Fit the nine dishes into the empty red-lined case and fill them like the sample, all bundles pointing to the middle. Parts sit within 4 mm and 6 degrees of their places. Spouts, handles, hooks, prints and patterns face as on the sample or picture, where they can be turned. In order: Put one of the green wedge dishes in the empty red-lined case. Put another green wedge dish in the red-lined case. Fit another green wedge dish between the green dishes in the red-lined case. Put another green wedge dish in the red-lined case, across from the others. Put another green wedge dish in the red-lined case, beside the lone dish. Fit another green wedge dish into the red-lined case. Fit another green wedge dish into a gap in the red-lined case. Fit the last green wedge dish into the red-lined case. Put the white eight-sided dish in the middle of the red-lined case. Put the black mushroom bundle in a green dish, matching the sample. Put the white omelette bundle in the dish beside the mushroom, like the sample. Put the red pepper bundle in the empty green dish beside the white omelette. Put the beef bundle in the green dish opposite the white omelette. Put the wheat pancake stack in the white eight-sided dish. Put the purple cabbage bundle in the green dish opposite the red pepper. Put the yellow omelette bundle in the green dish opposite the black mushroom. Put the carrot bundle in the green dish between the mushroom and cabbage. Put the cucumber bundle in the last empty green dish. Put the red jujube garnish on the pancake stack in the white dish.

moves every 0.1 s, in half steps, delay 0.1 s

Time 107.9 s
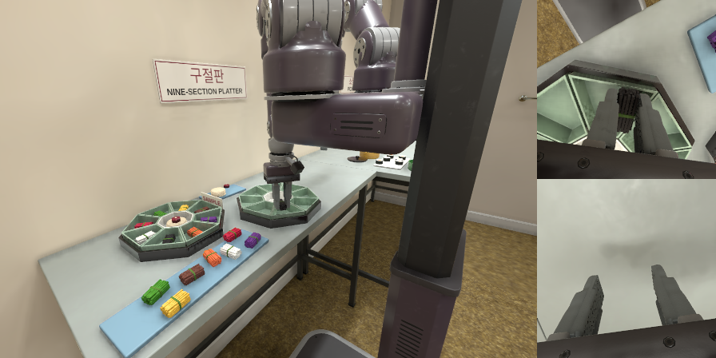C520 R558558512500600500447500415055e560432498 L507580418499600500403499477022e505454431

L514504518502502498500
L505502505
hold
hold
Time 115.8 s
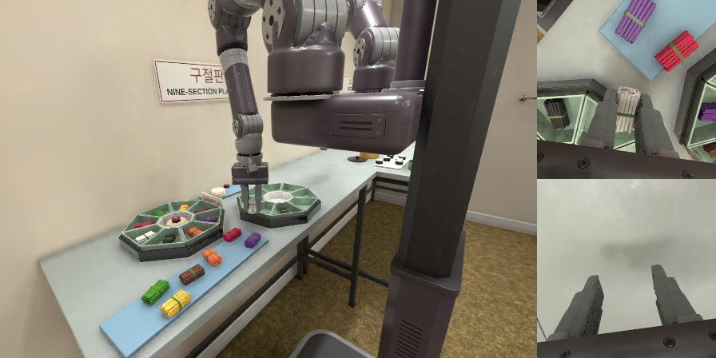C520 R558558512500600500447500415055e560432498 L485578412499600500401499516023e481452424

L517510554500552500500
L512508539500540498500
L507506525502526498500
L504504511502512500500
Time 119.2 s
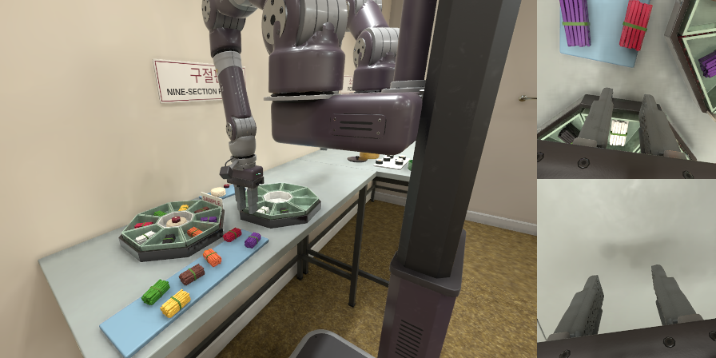C520 R558558512500600500447500415055e560432498 L478580406501600500418500557031e466455414

L465512435498504502500
L472508452498504502500
L482506469
L491504483
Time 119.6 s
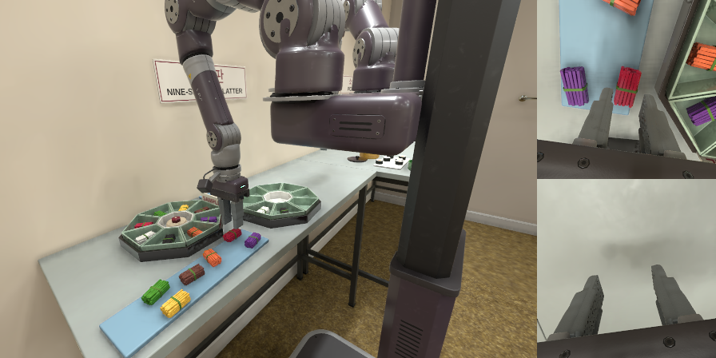C520 R558558512500600500447500415055e560432498 L470582394500600500419500559031e455458404

L497502494500500500500
hold
L502498498
hold
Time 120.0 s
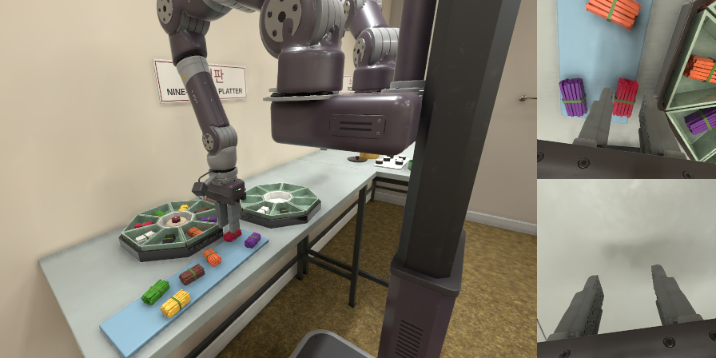C520 R558558512500600500447500415055e560432498 L469582393500600500419500559031e455458403

L502506498500502500500
L500518498500504500500
L500526498
L500528498
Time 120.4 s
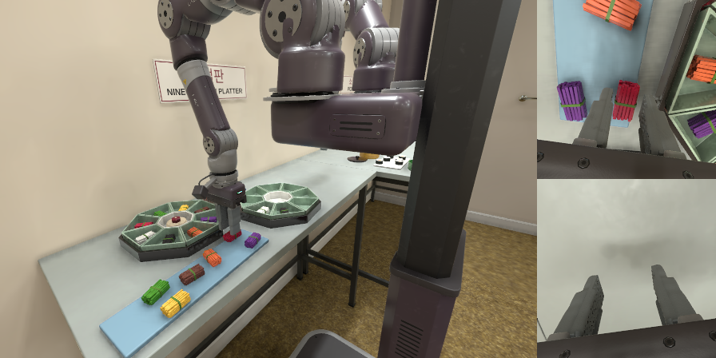C520 R558558512500600500447500415055e560432498 L469586393500600500421500561031e454462404

L502524498
L502514498
L502506498
hold
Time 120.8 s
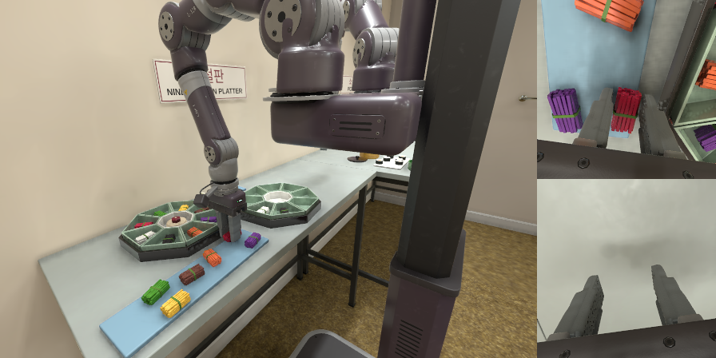C520 R558558512500600500447500415055e560432498 L470590393500600500420500561031e454466404

hold
hold
L500498498500500500497
L500498498500500500496
hold
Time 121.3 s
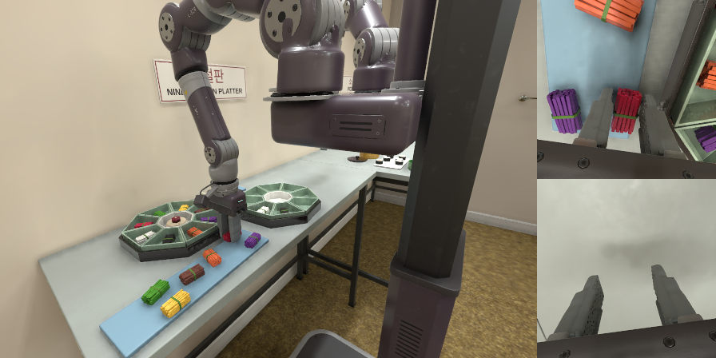C520 R558558512500600500447500415055e560432498 L470590393500600500420500561027e454466404

L500500498500500500497
hold
hold
L502492500
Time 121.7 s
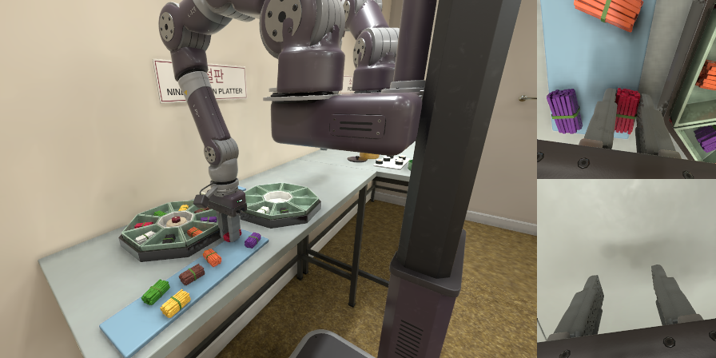C520 R558558512500600500447500415055e560432498 L469590393500600500420500561025e454466404

L502478498
L503466504500504500500
L505460515500508500500
L508460539500516500500
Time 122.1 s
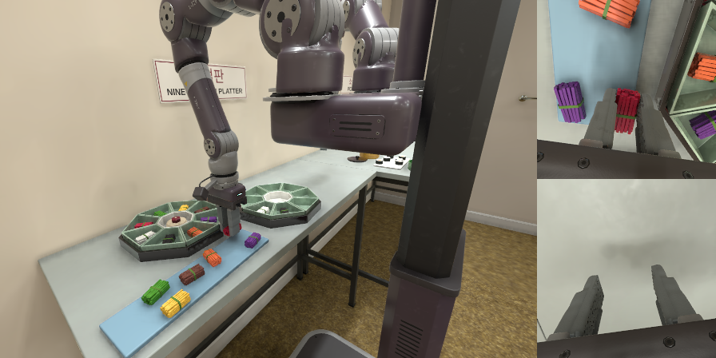C520 R558558512500600500447500415055e560432498 L470583395500600500422500563025e456459405

L511462567500528500500
L517472588500538500500
L520486602502544500500
L519498606502546500500
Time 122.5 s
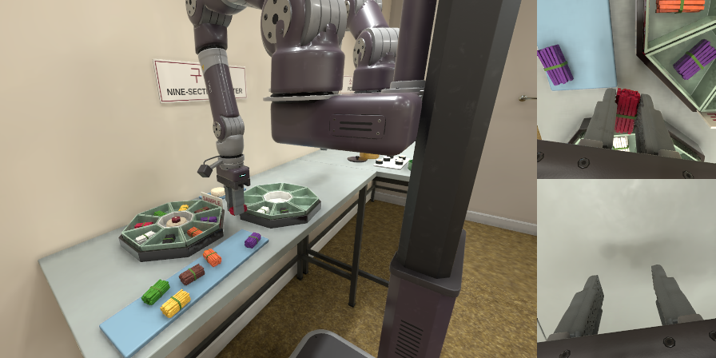C520 R558558512500600500447500415055e560432498 L473578413499600500442500581025e470451417

L519506606500546500500
L517508597502542498500
L513510579502536498500
L507508558502526500500
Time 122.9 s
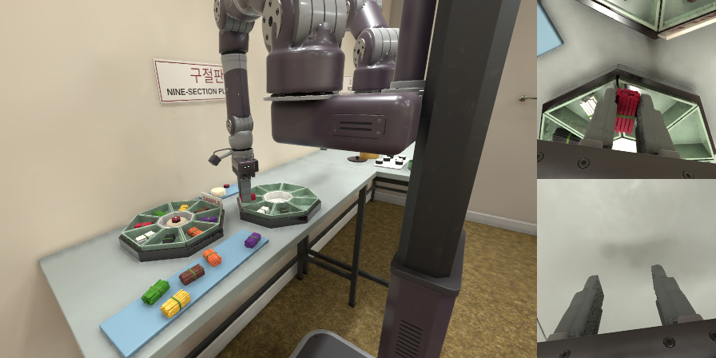C520 R558558512500600500447500415055e560432498 L477580435500600499470501595025e480453426

L505506536502516500500
L504504520502510500500
hold
hold
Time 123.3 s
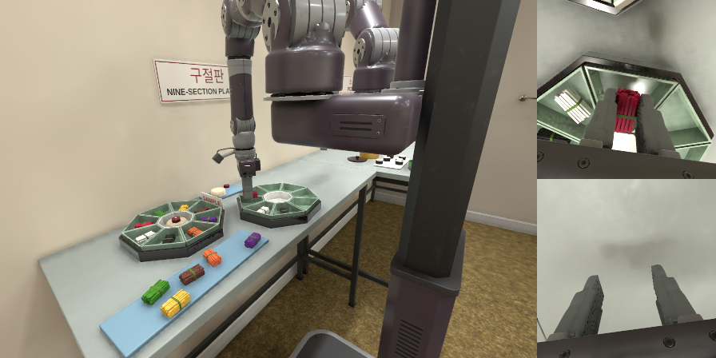C520 R558558512500600500447500415055e560432498 L478581440500600500478500598025e482455428

hold
L499506496
L499516496
L500524498
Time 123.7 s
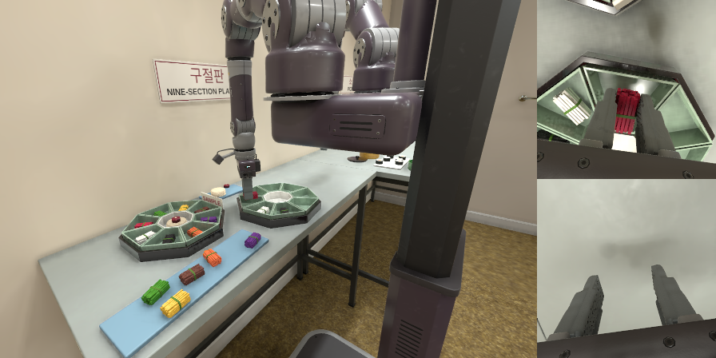C520 R558558512500600500447500415055e560432498 L478583440500600500478500598025e482456428

L500528498
L500526498
L502520498
L502512498
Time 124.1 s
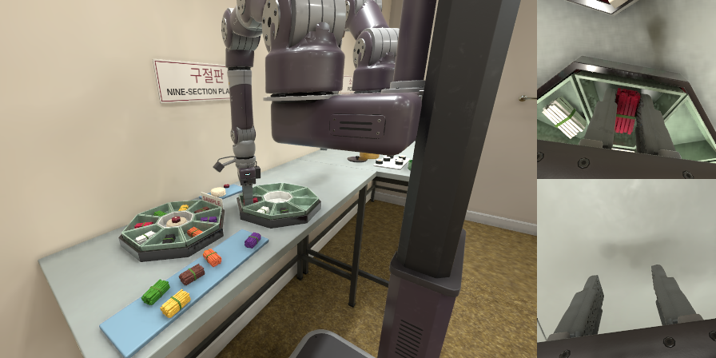C520 R558558512500600500447500415055e560432498 L478588440500600500478500598025e482462429

L499506496
L499502496
hold
hold
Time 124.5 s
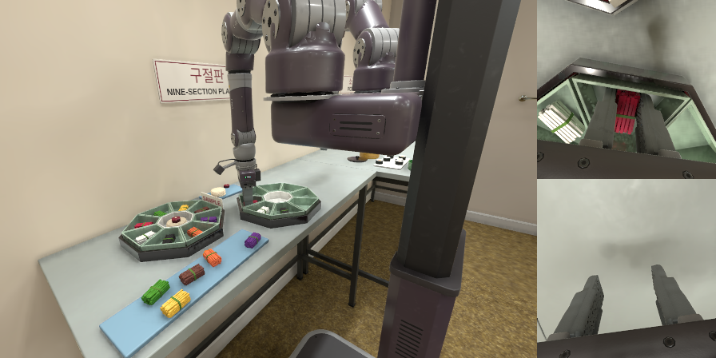C520 R558558512500600500447500415055e560432498 L477590440500600500478500598025e482463429

hold
L502498498500500500507
hold
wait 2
L500492498
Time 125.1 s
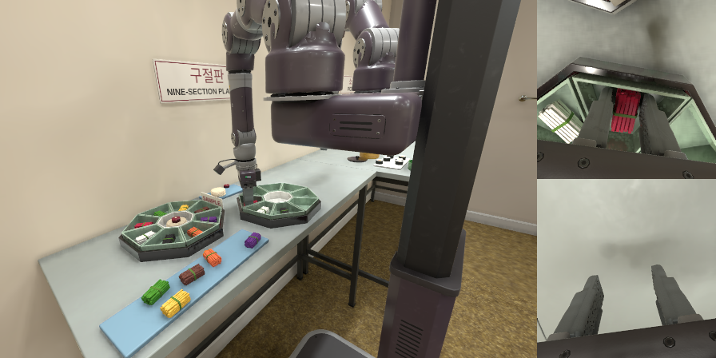C520 R558558512500600500447500415055e560432498 L478590440500600500478500598032e482463429

L500478498
L499468494
L498464488500498500500
L494464471500494500500
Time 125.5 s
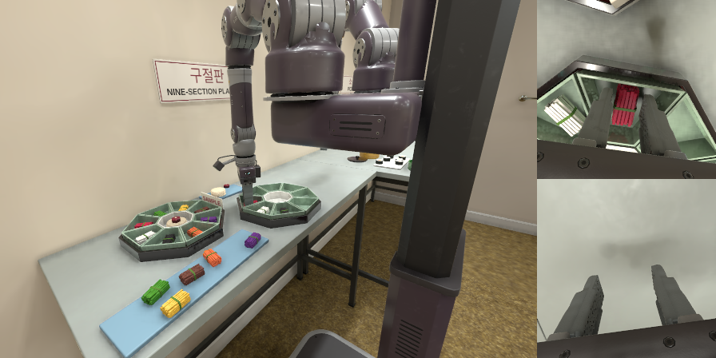C520 R558558512500600500447500415055e560432498 L477585440500600500478500598032e482457428

L487468445500488500500
L478478419500484500500
L474488397500480500500
L472494387500478500500
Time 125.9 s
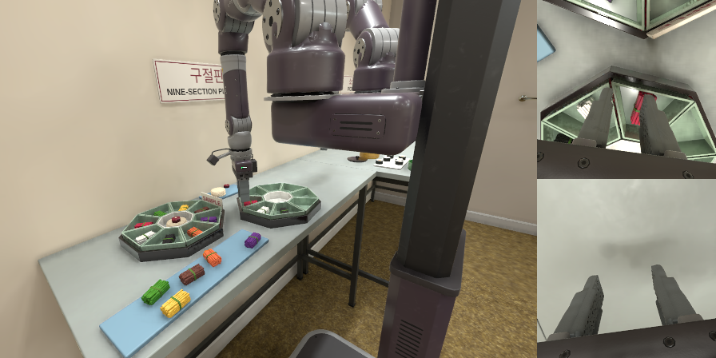C520 R558558512500600500447500415055e560432498 L474579426500600500468500595032e474451420

L469498384500476500500
L469500384498476500500
L469502384498476500500
L469504384498476502500
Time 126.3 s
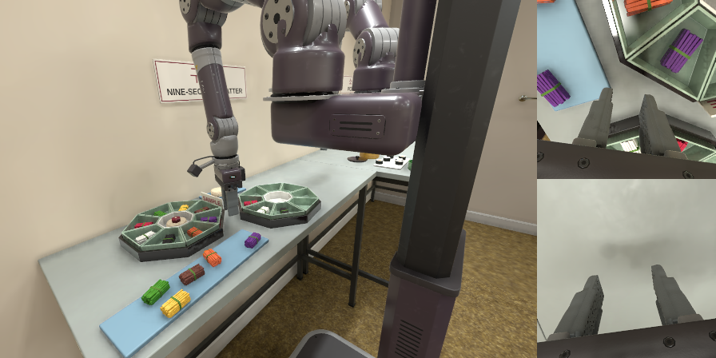C520 R558558512500600500447500415055e560432498 L467578401501600501452500588032e458452404

L471506381498476502500
L471510383498478500500
L472512385498478500500
L474512397498480500500
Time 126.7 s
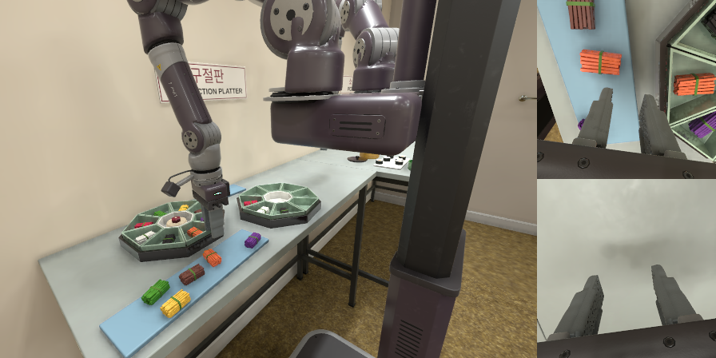C520 R558558512500600500447500415055e560433498 L461580376501600501437499578032e444455375

L477512413496482501500
L483510436496486503500
L490506459498492502500
L494504479498496500500
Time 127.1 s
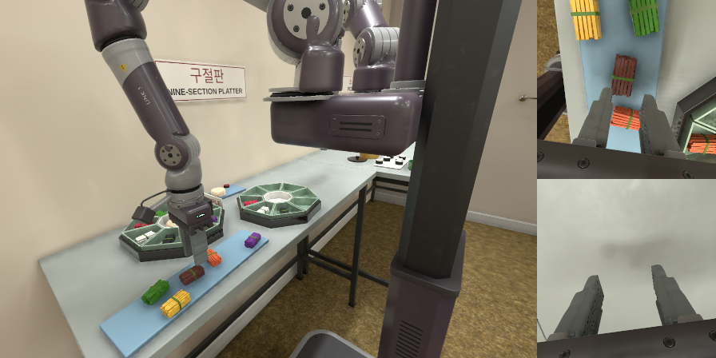C520 R558558512500600500447500415055e560433498 L457582360500600501428499570032e442457357

L498502490
hold
hold
L502498500
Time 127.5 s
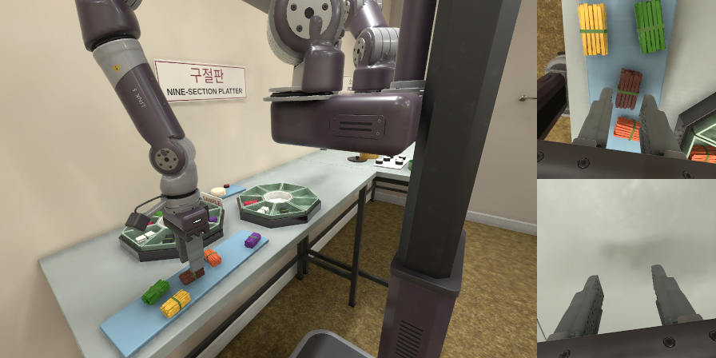C520 R558558512500600500447500415055e560433498 L456583358500600500427500569032e442457357

hold
hold
L502498500
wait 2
L505512503
L505524505
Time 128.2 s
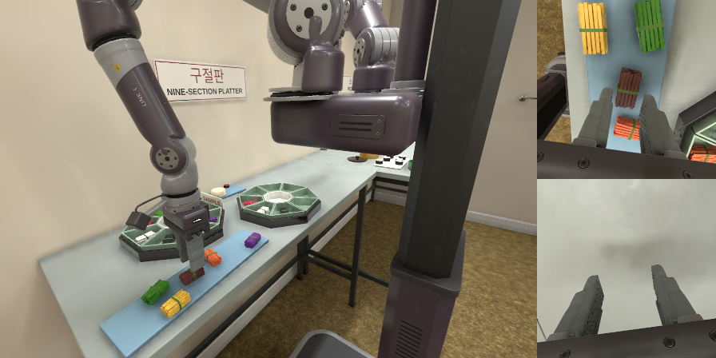C520 R558558512500600500447500415055e560433498 L456583358500600500427500569032e442458357

L503528504
L502526500
L502518498
L502508498
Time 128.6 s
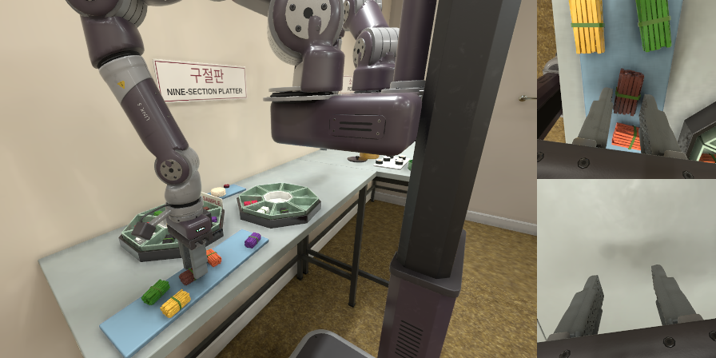C520 R558558512500600500447500415055e560433498 L457589359500600500427500569032e441464358

hold
L502500500
hold
hold
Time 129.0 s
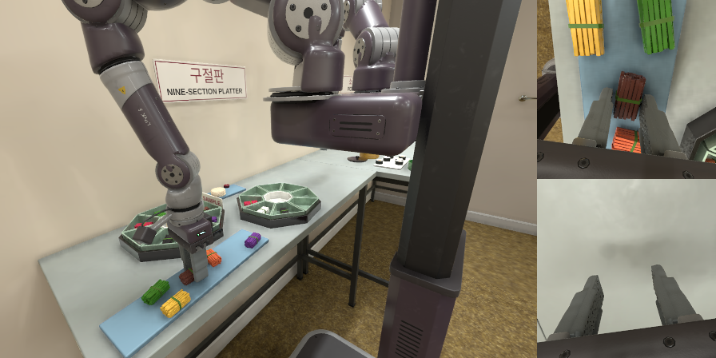C520 R558558512500600500447500415055e560433498 L457590359500600500427500569032e440465358

L500498498500500500497
L500498498500500500496
hold
L502500500500500500497
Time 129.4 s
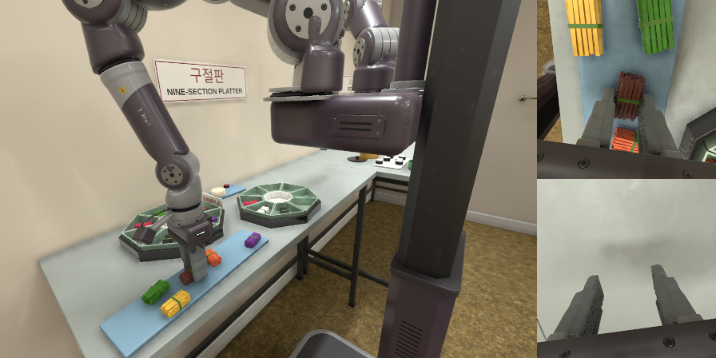C520 R558558512500600500447500415055e560433498 L456590359500600500427500569028e440465358

hold
hold
L502496498
L502484498
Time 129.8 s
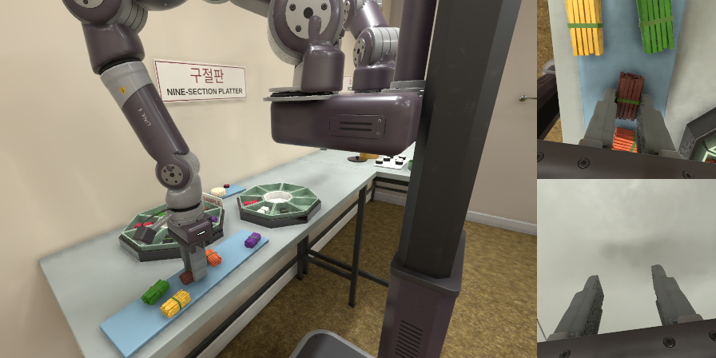C520 R558558512500600500447500415055e560433498 L457590359500600500427500569025e440464358

L502472502
L509464513
L518460527500498500500
L533460553500496500500
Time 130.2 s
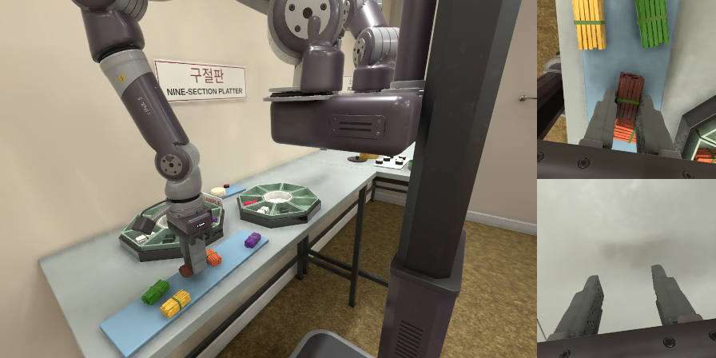C520 R558558512500600500447500415055e560433498 L458584361500600500427500569025e442457362

L546464579500496500500
L556474599502496500500
L562486608502494500500
L564494610502494500500
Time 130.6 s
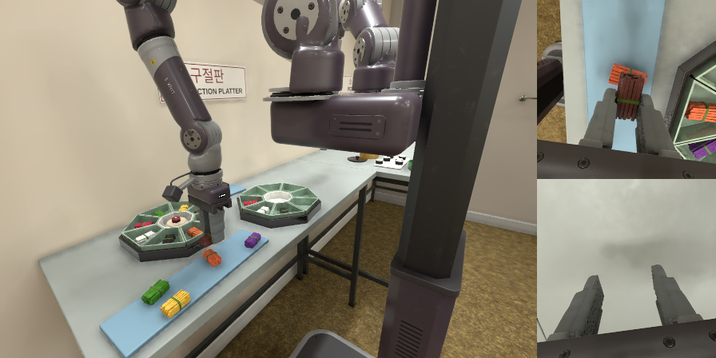C520 R558558512500600500447500415055e560433498 L467577379500600499425500566025e452452392

L564498610502494500500
L564498610504494497500
L564500608504496497500
L562500608502496498500
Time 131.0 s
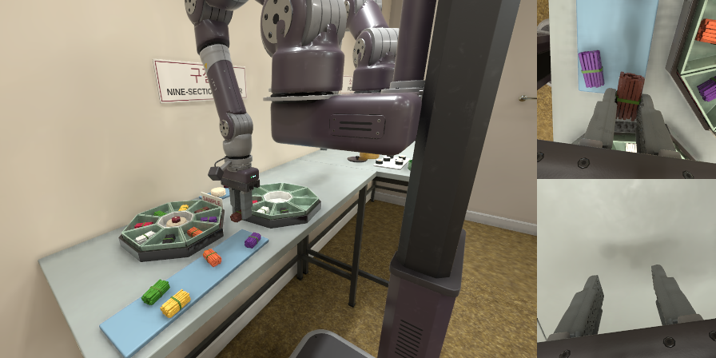C520 R558558512500600500447500415055e560432498 L481576404499600499422500562025e476451418

L562500610502494498500
L562500610502494498500
L560500611502494498500
L560502609502494498500
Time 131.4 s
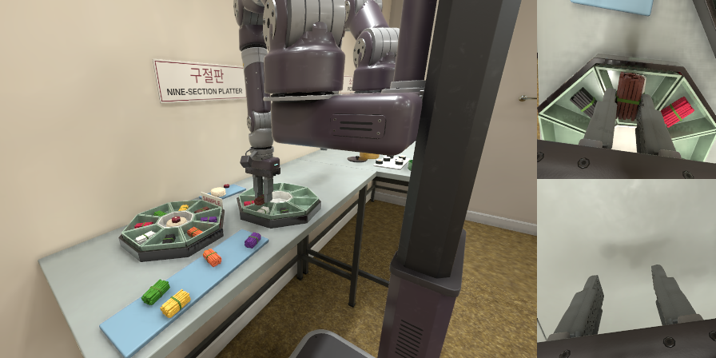C520 R558558512500600500447500415055e560432498 L495577428499600499419500559025e497449429

L560506609502494500500
L558508609502496500500
L557510605502496500500
L552510590502496500500
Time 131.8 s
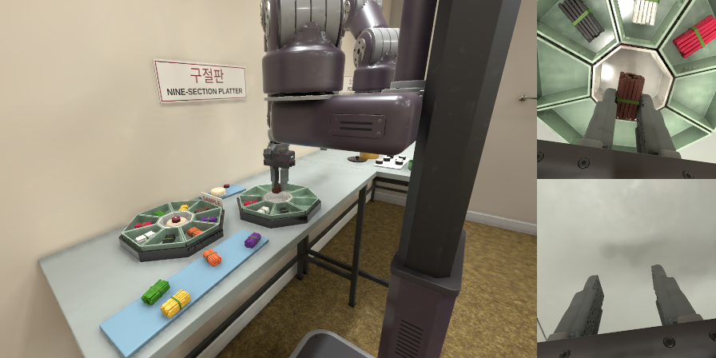C520 R558558512500600500447500415055e560432498 L508578453500600499417500556025e510455434

L540508570502496500500
L528506548
L516504528
L506502511
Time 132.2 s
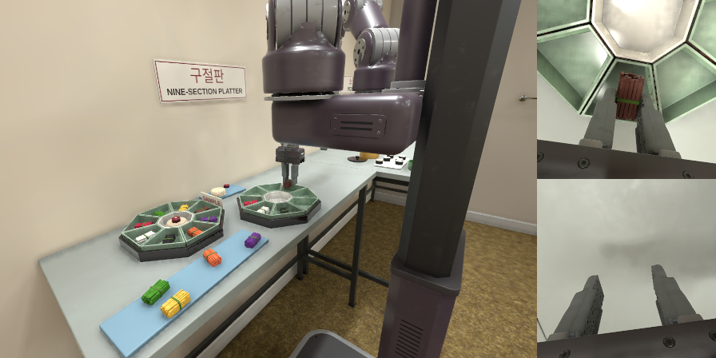C520 R558558512500600500447500415055e560432498 L516580466499600499416500554025e515460436

L500498502502498500500
L500498498
L500498498502500500500
hold
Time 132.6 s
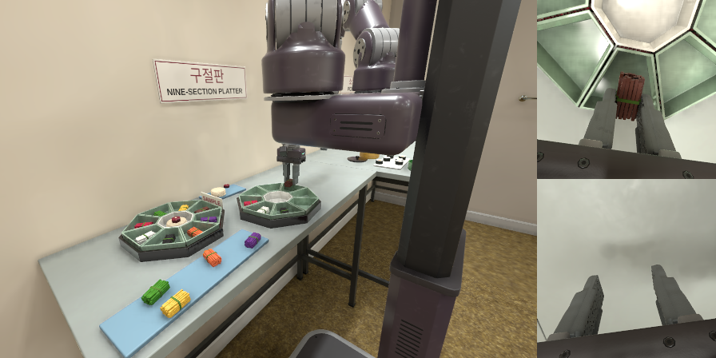C520 R558558512500600500447500415055e560432498 L516581468500600500415500553025e515460436

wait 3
L499498496
hold
L499500496
hold
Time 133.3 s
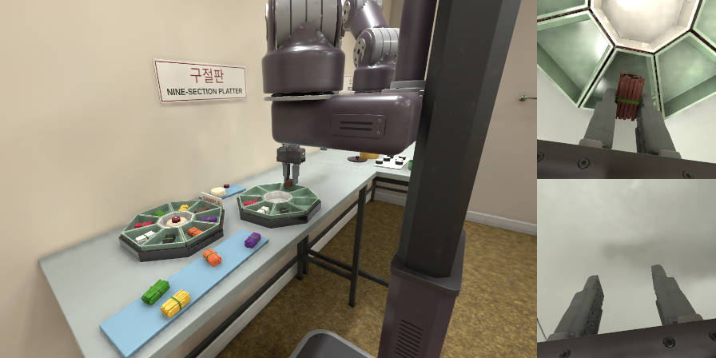C520 R558558512500600500447500415055e560432498 L516581467500600500415500553025e515460436

hold
hold
L499504496
L499514496
L499524496
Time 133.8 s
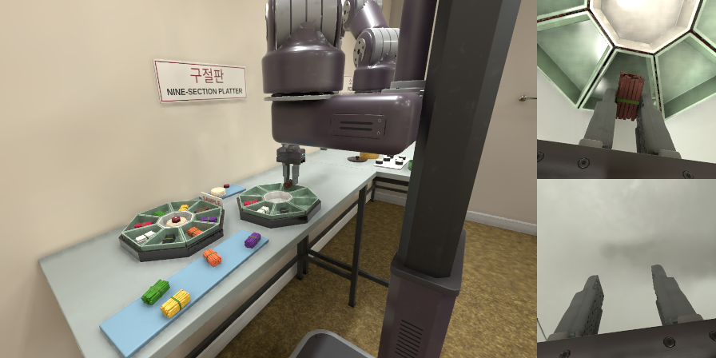C520 R558558512500600500447500415055e560432498 L516582467500600500415500553025e515462437

L500528498
L500526498
L502520498
L501512496
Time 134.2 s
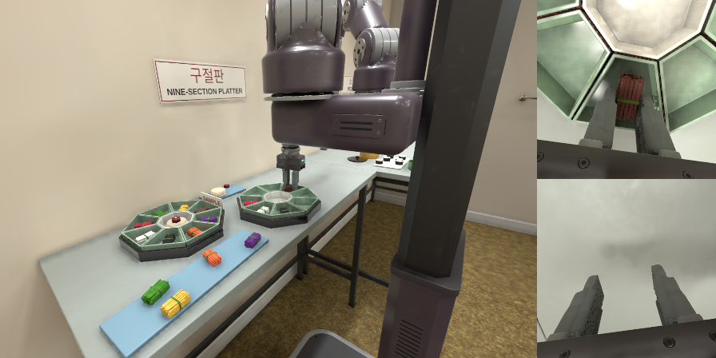C520 R558558512500600500447500415055e560432498 L516588467500600500415500553025e515467437

L500506498
hold
hold
hold
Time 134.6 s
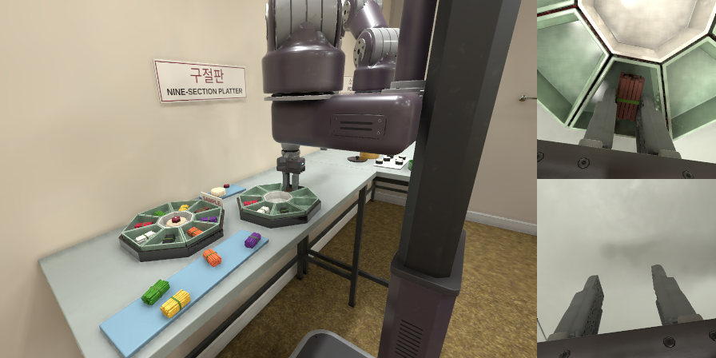C520 R558558512500600500447500415055e560432498 L516589467500600500415500553025e515468438

L501498496500500500506
hold
hold
L500498498
L500492498
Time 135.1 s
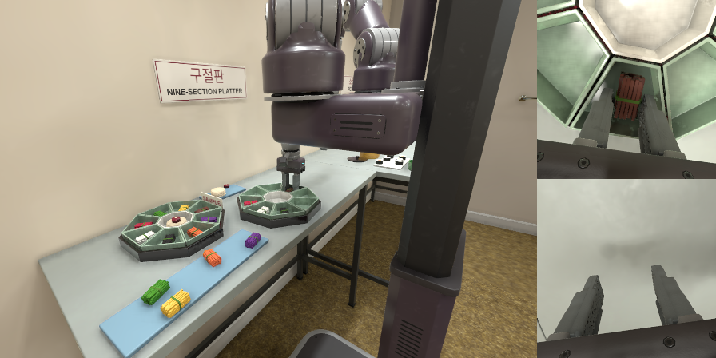C520 R558558512500600500447500415055e560432498 L516589467500600500415500553031e515468438

L500478498
L498468498
L491464498
L473464499
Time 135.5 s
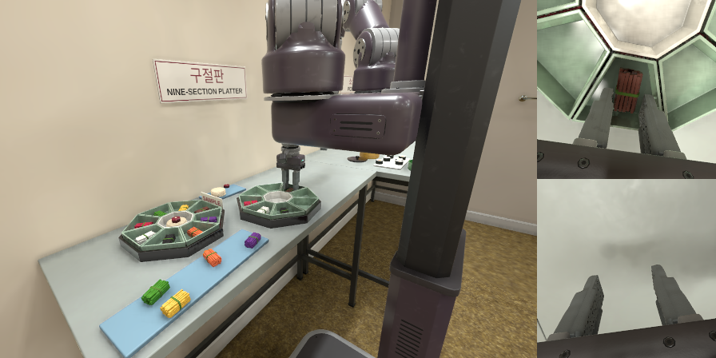C520 R558558512500600500447500415055e560432498 L515585467500600500415500553031e514463437

L447468500
L421476503
L400486507
L387494508
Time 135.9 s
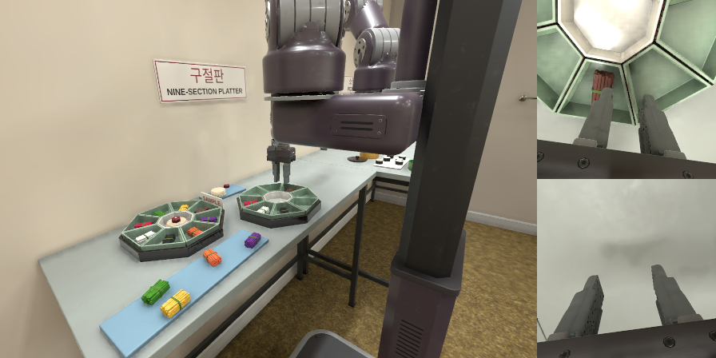C520 R558558512500600500447500415055e560432498 L502579468500600500415500553031e502459436

L385498506
L385500506
L385504506
L387508506
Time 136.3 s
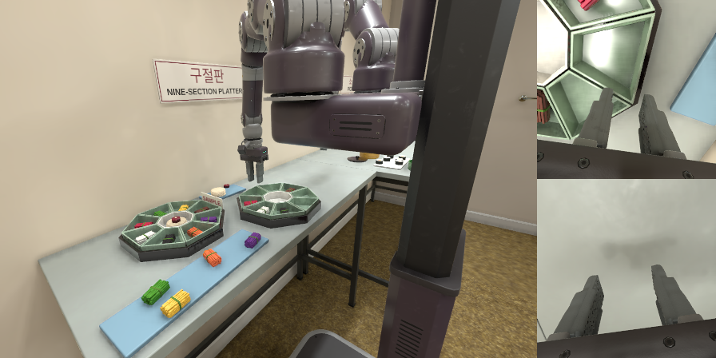C520 R558558512500600500447500415055e560432498 L476579470501600500415500553031e486464433

L387510506
L397512506
L413512505
L437508502500500502500
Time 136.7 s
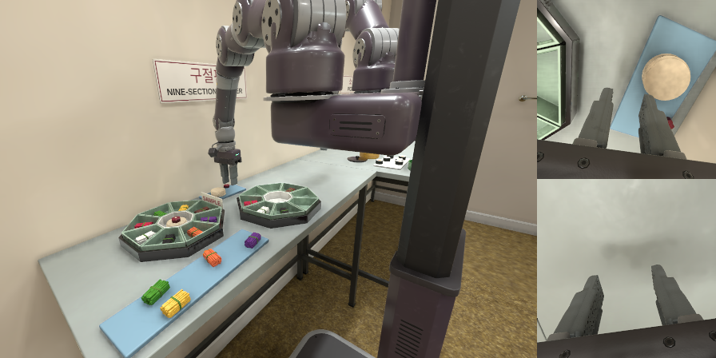C520 R558558512500600500447500415055e560432498 L453581472501600500415501553031e474474429

L461506499
L480502500
hold
hold
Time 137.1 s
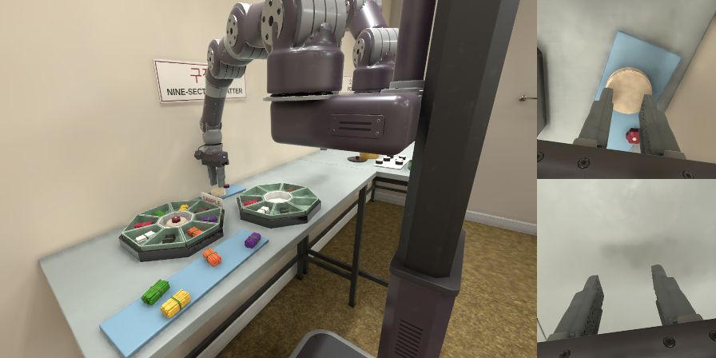C520 R558558512500600500447500415055e560432498 L445582473500600500416500554031e471478428

hold
hold
L501500496500500500533
hold
L500498498
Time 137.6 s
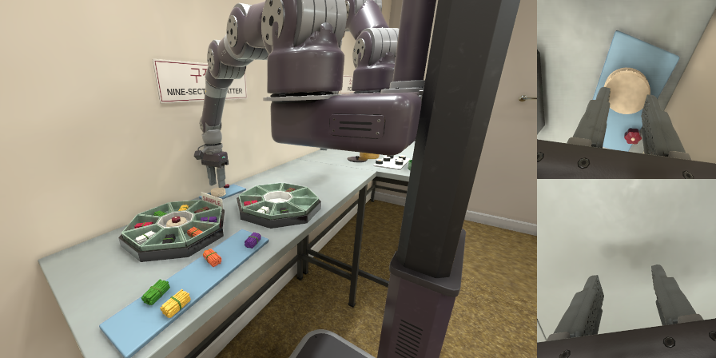C520 R558558512500600500447500415055e560432498 L445583472500600500416500553064e471478428

hold
L502500498
L499512496
L499522496
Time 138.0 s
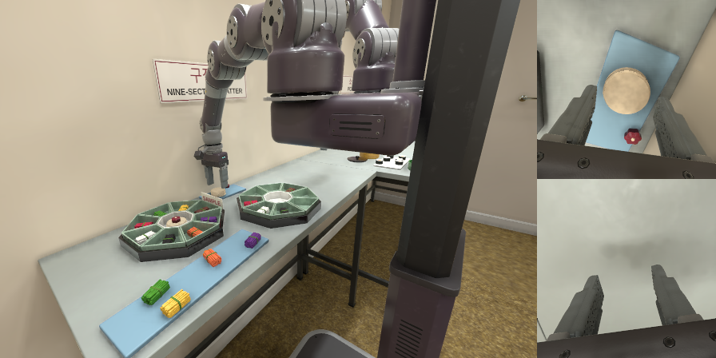C520 R558558512500600500447500415055e560432498 L445584473500600500416500553064e471479428

L499530496
L499530496
L501520496
L502510498
